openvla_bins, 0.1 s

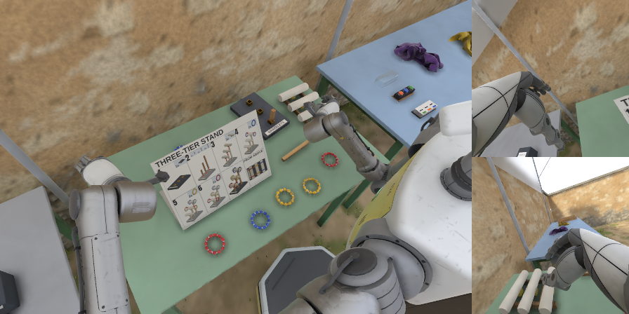R 339 -225 1179, -18 -38 91, 92 -39 2, 31, tips 15 27 134, 25 74 135, 7 74 135, -11 74 131. L -327 61 741, -32 31 89, 69 72 0, 104, tips 9 10 133, 25 -112 135, 6 -113 135, -11 -113 131. Base. Camera 1038, 4 -56 -83

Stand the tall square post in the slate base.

133 125 127 116 133 128 76 128 128 128 128 128 128 128 128 128 128 128 128 128 128 128 128 128 128 255 128 128 128 128 128 128 128 128 128 128 128 128 128 128 128
